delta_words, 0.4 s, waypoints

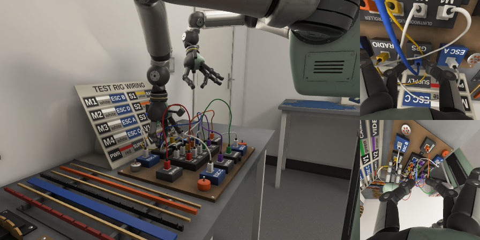R 74 65 989, 11 86 -49, 99 -8 9, 21, tips 0 -20 145, 23 101 130, 0 19 147, -23 101 131. L -73 252 795, 0 100 5, -50 4 -87, 10, tips 0 11 144, 23 -103 129, 0 -17 147, -23 -103 129. Base. Camera 317, 0 21 98, 100 0 0

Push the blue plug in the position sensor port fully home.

R right 0 close 1t500500500i500501499m500500500r500502498 L down 1 away 2 close 10t500496499i500501501m500510497r500501500 B500500500
